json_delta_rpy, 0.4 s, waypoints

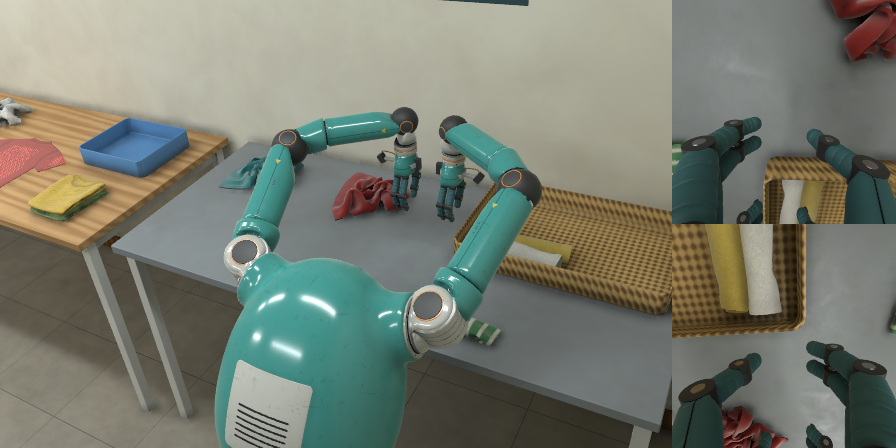R 572 -73 147, 0 2 -100, -100 3 0, 49, tips 0 -34 146, 12 32 147, -12 33 147. L 574 58 148, 0 0 -100, 100 -3 0, 49, tips 0 34 146, 12 -33 147, -12 -33 146. Base. Camera -834 -639 1153, 69 46 -56, 50 -86 -10

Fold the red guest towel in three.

{"right": {"position": {"x": 0.2, "y": -0.5, "z": -0.4}, "thumb": {"thumb_x": 0.0, "thumb_y": 0.2, "thumb_z": 0.1}, "index": {"index_x": 0.0, "index_y": 0.2, "index_z": 0.0}, "middle": {"middle_x": 0.0, "middle_y": -0.1, "middle_z": 0.0}}, "left": {"position": {"x": 0.0, "y": -0.8, "z": -0.6}, "grip": 0.40, "thumb": {"thumb_x": 0.0, "thumb_y": -0.2, "thumb_z": 0.1}, "index": {"index_x": 0.0, "index_y": 0.1, "index_z": 0.0}, "middle": {"middle_x": 0.0, "middle_y": 0.1, "middle_z": 0.0}}, "base": {"forward": -8.3, "left": 69.6, "turn_left": 0.0}}
